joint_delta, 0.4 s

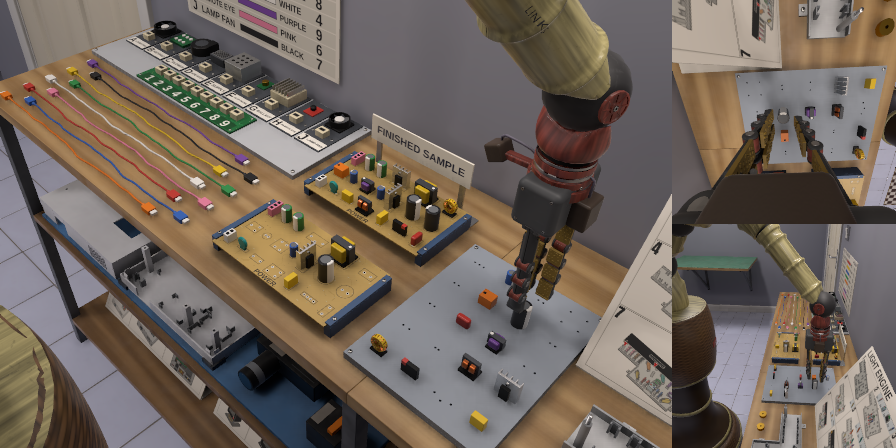R joints 27 41 27 69 0 44 70, 647 -308 67, -1 0 -100, -99 11 1, 32. Torso joints 261. Camera 45 -475 668, 60 46 -65, 62 -78 1

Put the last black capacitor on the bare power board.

R503508500495501496497500
